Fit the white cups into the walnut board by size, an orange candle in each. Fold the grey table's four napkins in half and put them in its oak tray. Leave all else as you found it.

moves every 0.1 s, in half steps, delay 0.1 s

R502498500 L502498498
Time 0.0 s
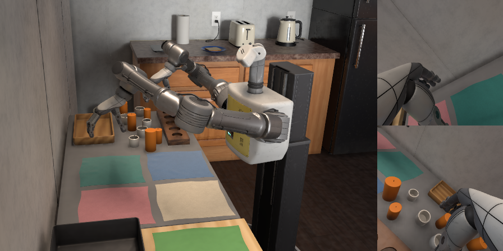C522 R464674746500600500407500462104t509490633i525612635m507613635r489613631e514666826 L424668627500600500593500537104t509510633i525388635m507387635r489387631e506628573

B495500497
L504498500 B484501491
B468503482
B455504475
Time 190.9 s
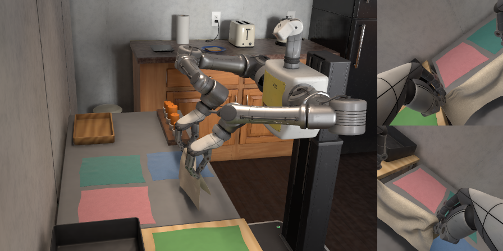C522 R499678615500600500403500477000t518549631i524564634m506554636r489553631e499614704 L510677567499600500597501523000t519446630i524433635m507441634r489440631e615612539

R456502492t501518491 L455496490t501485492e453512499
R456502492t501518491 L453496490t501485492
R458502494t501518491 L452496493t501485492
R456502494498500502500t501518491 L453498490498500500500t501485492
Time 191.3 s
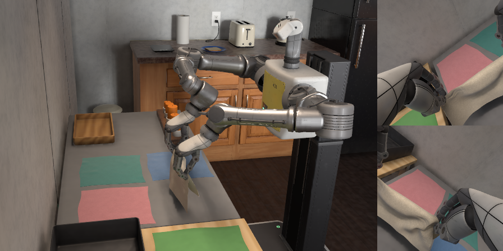C522 R491679613500600500403500477000t518549631i524564634m506554636r489553631e499615705 L501677565499600501597500523000t519446630i524433635m507441634r489440631e607615538

R456500492t501518491 L453496490t501485492
R456500492t501518491 L453496490t501485492
R458502492t501518491 L454496492t501485492
R460506493t501518491 L456496492t501485492
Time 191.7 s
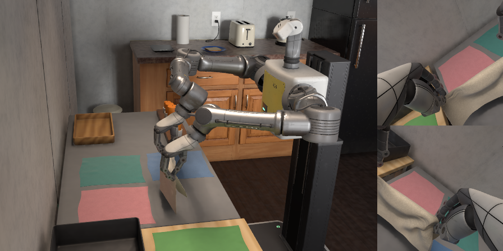C522 R480679611500600500403500477000t518549631i524564634m506554636r489553631e498617704 L490677562500600500597500523000t519446630i524433635m507441634r489440631e598619538

R464510493t501518491 L458498494t501485492
R477516496t501518491 L471506495t501485492
R492520500t501518491 L484514499t501485492
R500518502500502502500t501518491 L494516501t501485492
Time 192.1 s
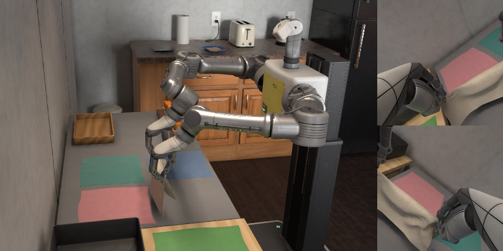C522 R473682609500600500403500477000t518549631i524564634m506554636r489553631e499620703 L482678561500600500597500523000t519446630i524433635m507441634r489440631e590622539

R503512504t501518491 L500512502t501485492
Rt501518491 L502506502t501485492
Rt501518491 Lt501485492
R500498502t501518491 Lt501485492
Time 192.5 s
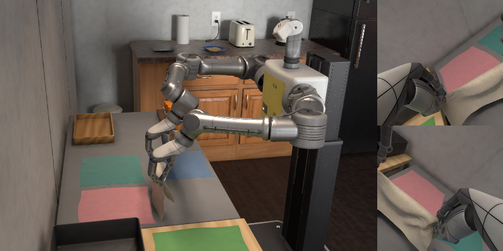C522 R473685609499600500403499478000t518549631i524564634m506554636r489553631e499621702 L481681560499600500597501523000t519446630i524433635m507441634r489440631e589623539

Rt501518491 Lt501485492
Rt501518491 Lt501485492
R503498504t501518491 Lt501485492
Rt501518491 Lt501485492
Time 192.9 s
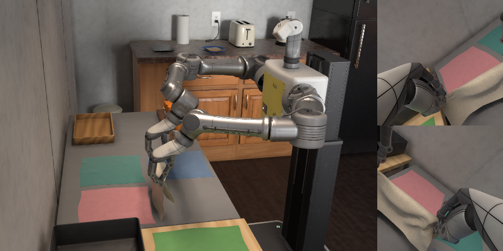C522 R473685609499600500403499478000t518549631i524564634m506554636r489553631e499621702 L481681560499600500597501523000t519446630i524433635m507441634r489440631e589623539

Rt501518491 Lt501485492
Rt501518491 Lt501485492
Rt501518491 Lt501485492
Rt501518491 Lt501485492
Rt501518491 Lt501485492
Rt501518491 L503498504t501485492
R505500503t501518491 L505500503t501485492
R507502503t501518491 L507502503t501485492
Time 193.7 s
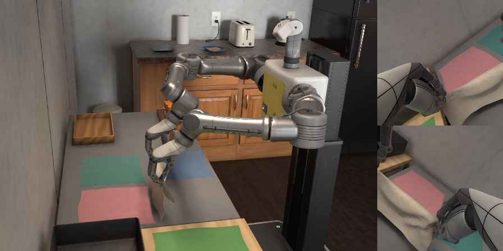C522 R473685609499600500403499478000t518549631i524564634m506554636r489553631e499621702 L481681560499600500597501523000t519446630i524433635m507441634r489440631e589623539

R507502503t501518491 L509502502t501485492
R509504504t501518491e500512498 L509504504t501485492
R511506506t501518491e498518500 L511506506t501485492
R513508506t501518491e500514498 L513508506t501485492
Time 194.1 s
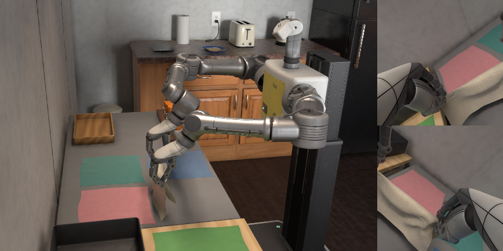C522 R474686609499600500403499478000t518549631i524564634m506554636r489553631e499622702 L482682560499600500597501523000t519446630i524433635m507441634r489440631e590623539

R513510506t501518491 L515510505t501485492
R515510505t501518491 L520512507t501485492
R518512507t501518491 L522512508t501485492
R520512507t501518491 L522514508t501485492
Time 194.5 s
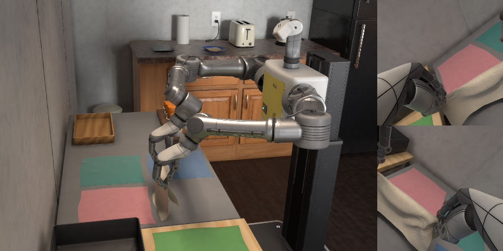C522 R476688610499600500403499478000t518549631i524564634m506554636r489553631e498624703 L485684561499600500597501523000t519446630i524433635m507441634r489440631e593623539

R520512507t501518491 L522514508t501485492
R520514507t501518491 L522516506t501485492
R520514507t501518491 L522516506t501485492
R520514507t501518491 L522516508t501485492
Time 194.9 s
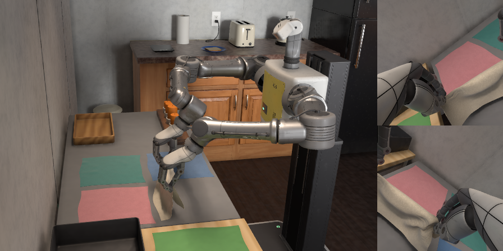C522 R480692611499600500403499478000t518549631i524564634m506554636r489553631e498625703 L490688562499600500597501523000t519446630i524433635m507441634r489440631e596623538

R520514507t501518491 L522514508t501485492
R520514507500498500500t501518491 L522514508t501485492
R522516506t501518491 L524516508t501485492
R520516507t501518491 L523516506t501485492
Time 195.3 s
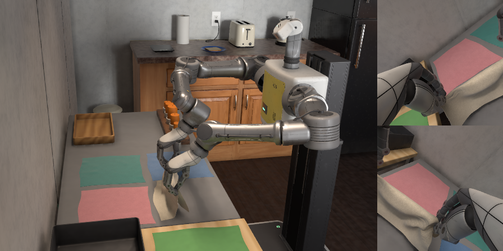C522 R484695612499600500403499477000t518549631i524564634m506554636r489553631e498626703 L494692564499600500597501523000t519446630i524433635m507441634r489440631e599623538

R520514507t501518491 L522516506t501485492
R520512507t501518491 L520516508t501485492
R520514507t501518491 L518518507t501485492
R520514507t501518491 L513522504t501485492
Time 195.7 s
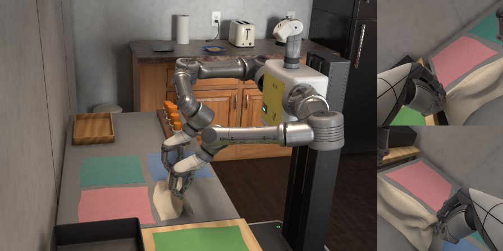C522 R488699613499600500403499477000t518549631i524564634m506554636r489553631e498627703 L498696564499600500597501523000t519446630i524433635m507441634r489440631e601623537

R518516507t501518491 L507524503t501485492
R513518506t501518491 L501524504t501485492
R507520505t501518491 L496524501t501485492
R503518504t501518491 L494522501t501485492
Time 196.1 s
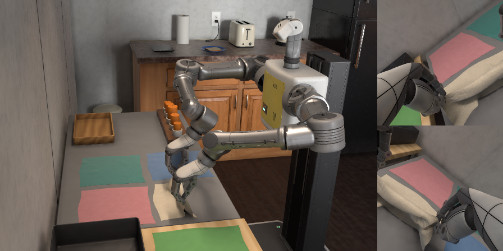C522 R491702613499600500403499477000t518549631i524564634m506554636r489553631e498629702 L500700565499600500597501523000t519446630i524433635m507441634r489440631e601625537

R498516502t501518491 L494518501t501485492
R498514500t501518491 L494514501t501485492
R498512500t501518491 L496512501t501485492
R498508500t501518491 L498512502t501485492
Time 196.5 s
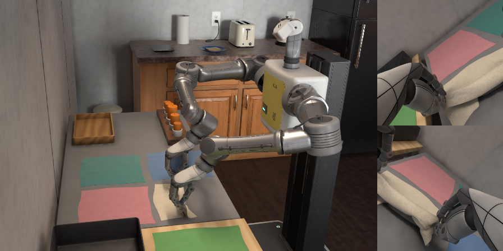C522 R491706613499600500403499477000t518549631i524564634m506554636r489553631e498631702 L498705564499600500597501523000t519446630i524433635m507441634r489440631e599627537

R496506501t501518491 L498508502t501485492
R498504502t501518491 L498504500t501485492
R500504502t501518491 L498502500t501485492
Rt501518491 Lt501485492
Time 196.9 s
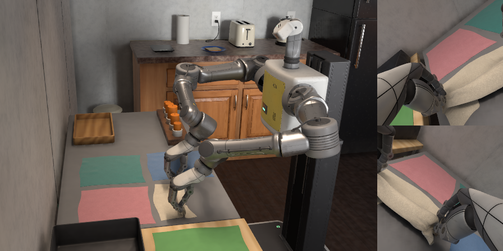C522 R490708613499600500403499477000t518549631i524564634m506554636r489553631e498633702 L498708564499600500597501523000t519446630i524433635m507441634r489440631e598629537

Rt501518491 Lt501485492
Rt501518491 Lt501485492
Rt501518491 Lt501485492
Rt501518491 Lt501485492
R501496504t501518491 Lt501485492
R501494504t501518491 L503492504t501485492
R502488502t501518491 L503486504t501485492
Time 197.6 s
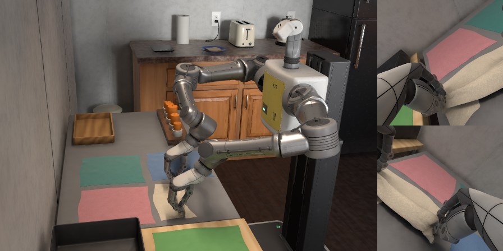C522 R490709613499600500403499477000t518549631i524564634m506554636r489553631e498633702 L497708564499600500597501523000t519446630i524433635m507441634r489440631e598629537

R502484502t501518491 L503482504t501485492
R503480504t501518491 L504478501t501485492
R503476504t501518491 L505472503t501485492
R505472503500500498500t501518491 L505468505t501485492e502482502
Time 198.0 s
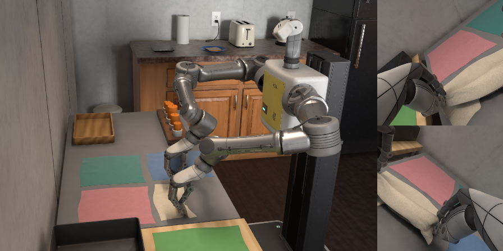C522 R490706613499600500403499477000t518549631i524564634m506554636r489553631e498631702 L498704564499600500597501523000t519446630i524433635m507441634r489440631e599627537

R505472503t501518491 L507466505t501485492
R507472505500500498500t501518491 L509466504500500498500t501485492
R511474506499500496500t501518491 L513470506501498496500t501485492
R513478506501500496500t501518491 L518474507501498496500t501485492
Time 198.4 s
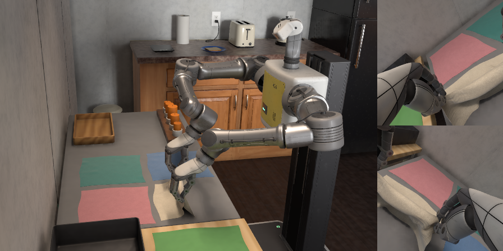C522 R491700614501600500403501477000t518549631i524564634m506554636r489553631e498628703 L499698565500600500597500523000t519446630i524433635m507441634r489440631e601623537

R513480506501500494500t501518491 L520478507501500494500t501485492
R515482505501500494500t501518491 L520480507501502494500t501485492
R515484505501500494500t501518491 L520480507501500494500t501485492
R515486505503500493500t501518491 L520482507501500494500t501485492
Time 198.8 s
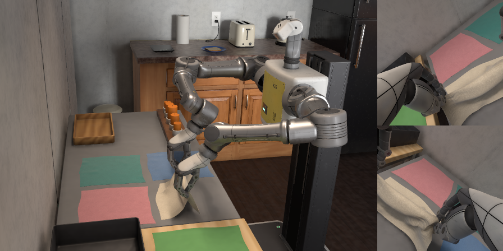C522 R494696614505600500403505477000t518549631i524564634m506554636r489553631e498626704 L503694566504600501597496523000t519446630i524433635m507441634r489440631e603621537

R515486505503500493500t501518491 L520482507501500494500t501485492
R513486504t501518491 L518486507503500493500t501485492
R511488504499500496500t501518491 L515488505t501485492
R507492505t501518491 L511490504502500498500t501485492
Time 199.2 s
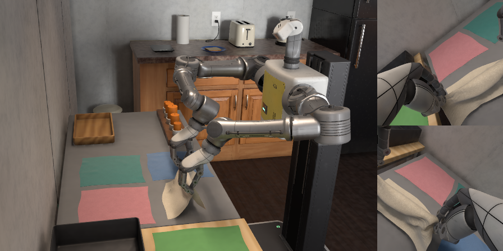C522 R497694615508600502403508477000t518549631i524564634m506554636r489553631e498625704 L506691566508600502597492523000t519446630i524433635m507441634r489440631e605619538

R505494505502500498500t501518491 L507492505500500498500t501485492
Rt501518491 L505496503t501485492
Rt501518491 Lt501485492
Rt501518491 L502498502t501485492
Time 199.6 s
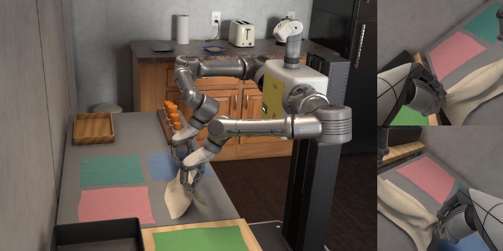C522 R498693615510599502403510477000t518549631i524564634m506554636r489553631e498624704 L508690567509600502597490523000t519446630i524433635m507441634r489440631e606618538

Rt501518491 Lt501485492
Rt501518491 Lt501485492
Rt501518491 Lt501485492
Rt501518491 Lt501485492
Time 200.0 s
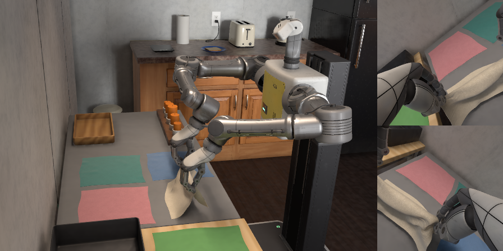C522 R498693615510599502403510477000t518549631i524564634m506554636r489553631e498624704 L508690567509600502597490523000t519446630i524433635m507441634r489440631e606618538

Rt501518491 Lt501485492
Rt501518491 Lt501485492
Rt501518491 Lt501485492
Rt501518491 Lt501485492
Rt501518491 Lt501485492
R502502502t501518491 L503500504t501485492
R502504502t501518491 L503504504t501485492
R502508502t501518491 L500508502t501485492
R502510502t501518491 L500512502t501485492
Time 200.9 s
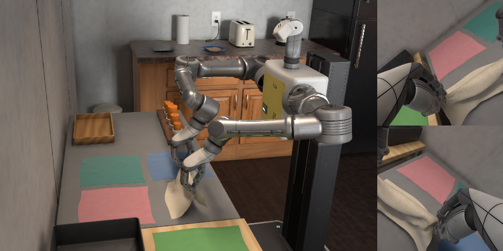C522 R498694615510599502403510477000t518549631i524564634m506554636r489553631e498625704 L508691567509600502597490523000t519446630i524433635m507441634r489440631e606618538

R502514502498502500500t501518491 L502516502t501485492
R503516504t501518491 L502518502t501485492
R503518504t501518491e500520498 L501518504t501485492
R500518502t501518491e501520494 L496518503500502500500t501485492
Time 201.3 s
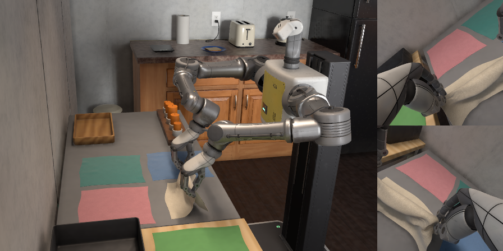C522 R498697615510599502403510478000t518549631i524564634m506554636r489553631e498627704 L508694567509600502597490523000t519446630i524433635m507441634r489440631e606620537

R498518500t501518491e501518496 L492518501t501485492
R496518499t501518491e502516498 L489518498t501485492
R492518500t501518491e501518496 L487516498t501485492
R488514500t501518491 L486514499t501485492
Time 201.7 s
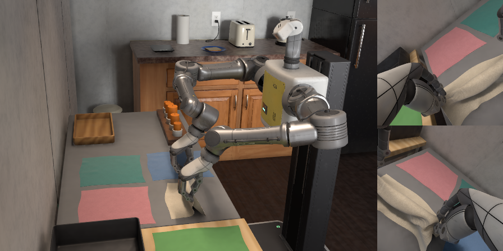C522 R497701615510599502403510478000t518549631i524564634m506554636r489553631e497630703 L507699566510600502597490522000t519446630i524433635m507441634r489440631e603622537

R486514501t501518491 L486512499t501485492
R486514501t501518491 L486514499t501485492
R487512498t501518491 L484512499t501485492
R487512498t501518491 L484514499t501485492
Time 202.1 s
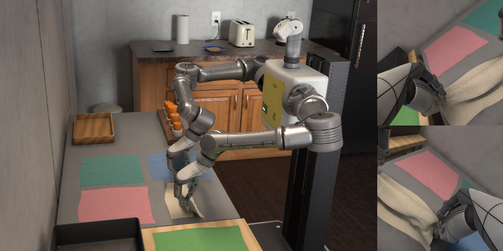C522 R494705614510599502403510478000t518549631i524564634m506554636r489553631e497632703 L503702566510599502597490522000t519446630i524433635m507441634r489440631e600624537

R487512498t501518491 L486512499t501485492
R488510500t501518491 L488512500t501485492
R490510500t501518491 L489510498t501485492
R492508500t501518491 L492508500t501485492
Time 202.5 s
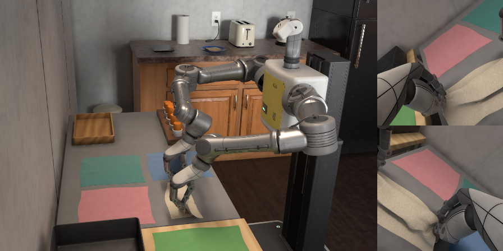C522 R491708613510599502403510478000t518549631i524564634m506554636r489553631e498634703 L500705565510599502597490522000t519446630i524433635m507441634r489440631e597627537

R496506501t501518491 L494504501t501485492
R496502501t501518491 L496502501t501485492
R498500502t501518491 L498500500t501485492
R500500502t501518491 L498500502t501485492
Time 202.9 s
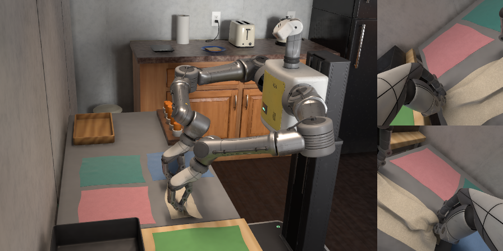C522 R490709613510599502403510478000t518549631i524564634m506554636r489553631e498635703 L498707564510600502597490522000t519446630i524433635m507441634r489440631e595628538

Rt501518491 Lt501485492
Rt501518491 Lt501485492
Rt501518491 Lt501485492
Rt501517492 Lt501485493
Rt500508496i500497499m500498497r500507501 Lt499495497i499508497m500500499r500495501
Rt497489501i500507501m501513500r500512500 Lt496515503i500497500m500489501r500489501
Rt496476503i501514502m501521501r500523500 Lt495529504i500490501m500485501r500484500
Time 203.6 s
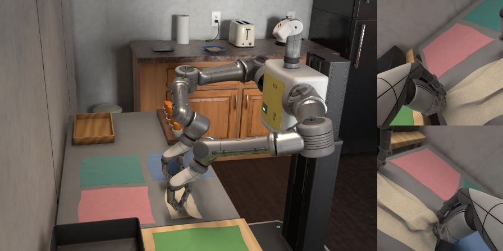C522 R490710613510599502403510478000t519549631i524564634m506554636r489555631e498636703 L498707564510600502597490522000t519446630i524433635m507441634r489439631e595628538

Rt495471504i501514502m500518500r500518500 Lt494532504i501487501m500482501r500489499
Rt497481502i501509501m500515499r500513500 Lt497519502i501491501r500491500
Rt499493500i500503500m500507499 Lt499507500i500497500m500495500
Rt500499500
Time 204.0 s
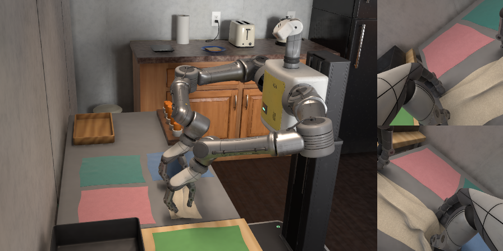C522 R490710613510599502403510478034t514526634i525578636m506573636r489576631e498636703 L498707564510600502597490522035t514475634i525422636m507424635r489425631e595628538

hold
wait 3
R500490502t500498500i500503500m500503500r500503500 L502490502t499503500i500497500m500497500r500496500
R500482502500500502500t499494500i500506500m500506500r500507500 L502482502t499507500i500493500m500493500r500493500
R503470504501500504500t499491500i500509500m500509500r500510500 L503470504498498502500t498510500i500490500m500490500r500490500
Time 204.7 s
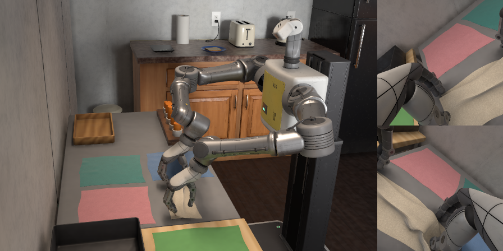C522 R490709613510599502403510478041t514522634i525580636m507579635r489580631e498635703 L498707564510600502597490522041t514478634i525421636m507421635r489420632e595628538

R505460503t498489500i500510500m500511500r500511500 L507462503499498504500t498511500i500489500m500489500r500489500
R513452504499498504500t498489500i500511500m500511500r500511500 L517460505499500504500t498511500i500489500m500489500r500489500
R523454506499498504500t498489500i500511500m500511500r500510500 L532466508499500504500t498510500i500490500m500490501r500490500
R539468511499500504500m500507500 L545478512
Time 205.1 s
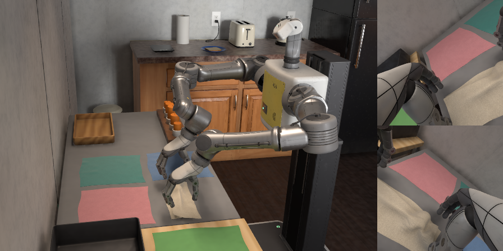C522 R490702613507600502403508477065t512510634i525592636m507592635r488593631e498630703 L499700564507600502597493523067t512491634i525407636m507408635r489407632e598625537

R551484513 L554492514m500497500
R557496512 L556500514500500500500
R557500512e506506487 L555502512
R555502512 L551502513
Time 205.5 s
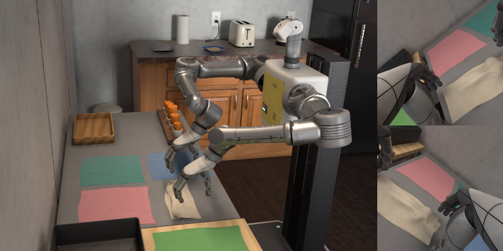C522 R500698615505600501403505477080t511503634i525599636m507599635r488599631e498626702 L509698567506600501597494523080t511497634i525401636m507401636r489401632e607620537

R547502512500500502500 L545500512
R534500508 L532500510500500500500
R523500506 L522500506
L511500504
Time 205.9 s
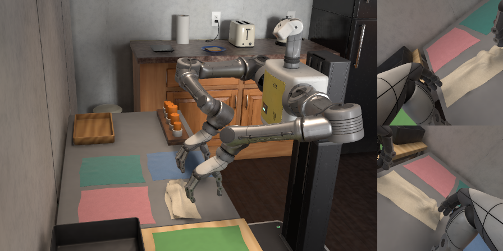C522 R509698617504600501403504477080t511503634i525599636m507599635r488599631e499626700 L518698569505600501597495523080t511497634i525401636m507401635r489401632e614617538

hold
hold
hold
R504504501 L505502503
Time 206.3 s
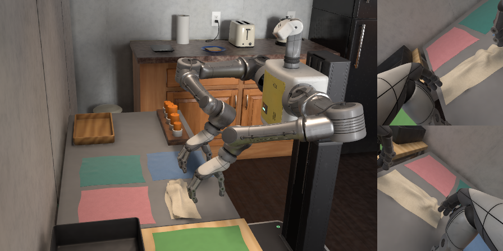C522 R510699617504600501403505477080t511503634i525599636m507599635r488599631e499626700 L519699569505600501597494523080t511497634i525401636m507401635r489401632e615616538

R506512501500500498500 L507510505
R508524499 L511522504
R507534497 L515532503500502500500
R507538497500500500500 L515538503
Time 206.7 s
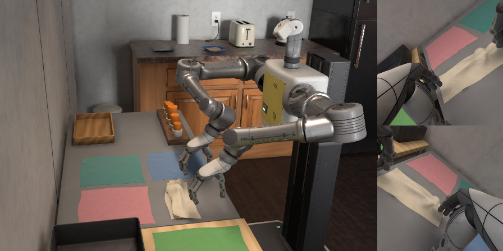C522 R511702616505600501403506477080t511503634i525599636m507599635r488599631e500628699 L520701569505600501597495523080t511497634i525401636m507401635r489401632e615617538

R508540499 L511540504
R506540501 L507540505
R502538502 L503538504
R501528504 L500530502
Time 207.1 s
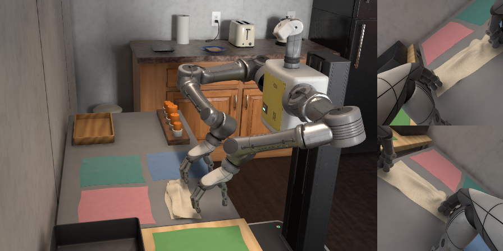C522 R512710616506600501403506477080t511503634i525599636m507599635r488599631e501633697 L523710569505600501597494522080t511497634i525401636m507401635r489401632e614620537

R503518504 L500518502
R502508502 L502506502
hold
L502500502
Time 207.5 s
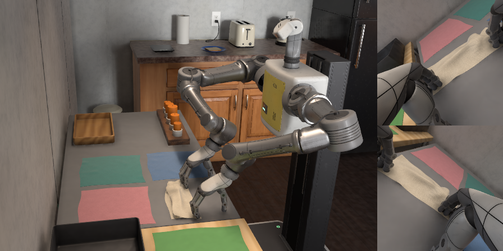C522 R512715616505600501403505477080t511503634i525599636m507599635r488599631e501636697 L522715569505600501597495522080t511497634i525401636m507401635r489401632e612623537

R500500502
Lm499501500
R503500504 L503500504
R505500503 L505500503
R509500504 L509500502
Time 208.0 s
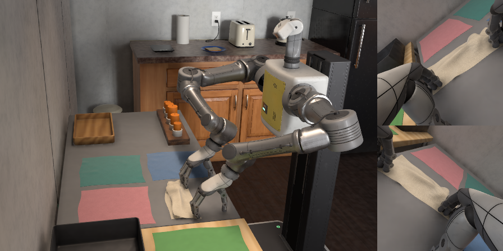C522 R513715616505600501403505477080t511503634i525599636m507599635r488599631e501636697 L523715570505600501597495522080t511497634i525401636m506400635r489401632e612623537

R513500504m500499501 L513498504
R515500505 L517498505m500503501
R520500507m500496501 L518500507
R522500508m500494501 L520500507
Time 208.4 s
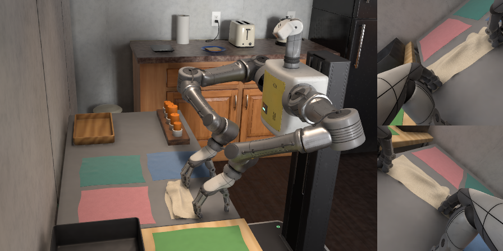C522 R514715616505600501403505477082t511503634i525599636m507603635r488599631e501636696 L525715570505600501597495522081t511497634i525401636m506399635r489401632e614622537

R522500508m500493500e500512500 L522500506m500504500
R522502508m500492500 L522500508m500505500
R524502508 L522500508m500505500
R524500508 L522500508m500505500
